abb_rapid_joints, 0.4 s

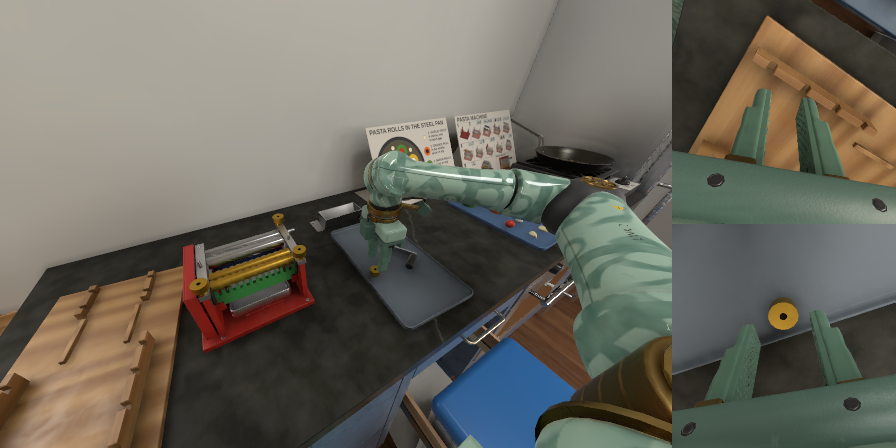R joints 99 65 -87 112 129 -113 4, 453 -321 980, -1 1 -100, -98 18 1, 40. L joints 127 74 -102 122 146 -122 16, 389 342 1060, 0 1 -100, 97 26 0, 22. Torso joints 295. Base. Head -29 34. Camera 160 -43 1349, 72 -41 -57, -49 -87 0
T_ROB_R: MoveAbsJ [98.7,64.8,-86.8,111.6,128.6,-113.4,4.5], vmax, fine, tool0;
T_ROB_R: g_MoveTo 40.5;
T_ROB_L: MoveAbsJ [126.7,74.0,-102.3,122.3,146.0,-122.2,15.7], vmax, fine, tool0;
T_ROB_L: g_MoveTo 21.5;
Set_torso [295.1];
Set_base [0.0,0.0,0.0];
Set_head [-29.5,34.4];

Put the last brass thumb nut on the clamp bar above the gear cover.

T_ROB_R: MoveAbsJ [94.1,64.9,-86.8,111.5,123.0,-108.9,2.0], vmax, fine, tool0;
Set_head [-29.4,34.4];
